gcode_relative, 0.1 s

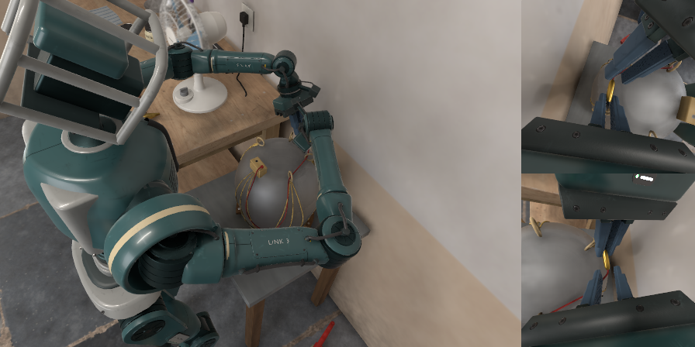R 573 7 346, 38 45 -81, 88 10 47, 22. L 577 57 333, 8 -41 -91, -100 -8 -5, 10. Base. Camera -4 -539 1118, 38 51 -77, 83 -56 4

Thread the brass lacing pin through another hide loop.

T1 G91 G1 X1.6 Y2.2 Z-2.0
T2 G91 G1 X0.0 Y0.0 Z0.0 A0.0 B0.0 C0.0 S0.0
